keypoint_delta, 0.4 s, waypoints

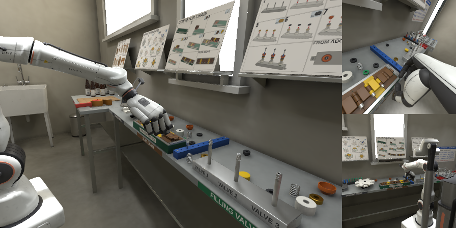R -47 286 754, 22 94 25, 80 -2 -60, 8, tips 25 45 155, 25 88 157, 9 61 105, -14 57 94, -30 55 85. Base. Camera 364, 0 25 97, 100 -1 0

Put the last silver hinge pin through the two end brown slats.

R540476507453513446472511466t500500500i500500499m500500500r500500500l500500500 B500500500
